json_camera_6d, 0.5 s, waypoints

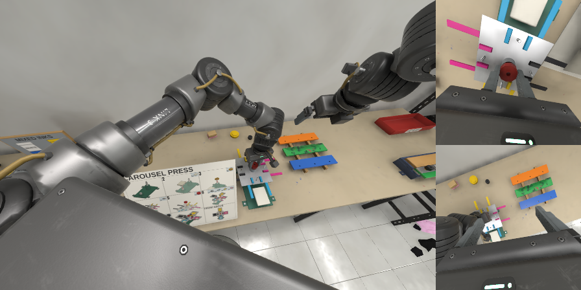R 323 -83 476, 6 20 98, 100 -7 -5, 110. L 176 95 703, 0 61 79, -97 20 -16, 34. Base. Head 20 52. Camera 726, 0 -62 -78
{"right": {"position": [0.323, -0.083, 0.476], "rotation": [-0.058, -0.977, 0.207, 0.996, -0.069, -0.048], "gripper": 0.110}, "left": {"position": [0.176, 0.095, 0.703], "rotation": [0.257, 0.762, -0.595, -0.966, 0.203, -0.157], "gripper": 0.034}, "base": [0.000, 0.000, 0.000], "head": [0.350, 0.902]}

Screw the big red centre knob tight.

{"right": {"position": [0.323, -0.083, 0.475], "rotation": [-0.058, -0.977, 0.207, 0.996, -0.069, -0.048], "gripper": 0.110}, "left": {"position": [0.176, 0.093, 0.701], "rotation": [0.933, 0.283, -0.220, -0.359, 0.734, -0.576], "gripper": 0.046}, "base": [0.000, 0.000, 0.001], "head": [0.348, 0.902]}
